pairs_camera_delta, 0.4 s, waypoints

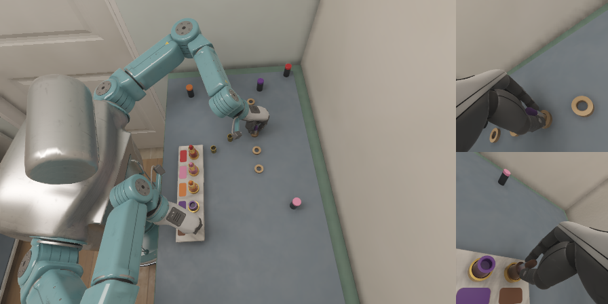R -104 205 702, 3 43 90, 89 40 -22, 3, tips 14 34 124, 16 59 125, 6 45 63. L 98 -79 878, 3 43 90, -92 36 -15, 3, tips 15 -33 125, 16 -60 126, 6 -44 74. Base. Camera 799, -3 -44 -90

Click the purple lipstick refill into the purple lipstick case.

R: position x=+1 y=-11 z=-24 rotation rx=+0.0 ry=+0.0 rz=+0.1 grip=+7 thumb thumb_x=-1 thumb_y=-6 thumb_z=-1 index index_x=+0 index_y=+7 index_z=-1 middle middle_x=+0 middle_y=+0 middle_z=+1 | L: position x=+0 y=-4 z=-8 grip=-3 thumb thumb_x=+2 thumb_y=-15 thumb_z=-5 index index_x=+2 index_y=+15 index_z=-5 middle middle_x=+0 middle_y=+0 middle_z=-3 | base forward=+0 left=+0 turn_left=+0.0
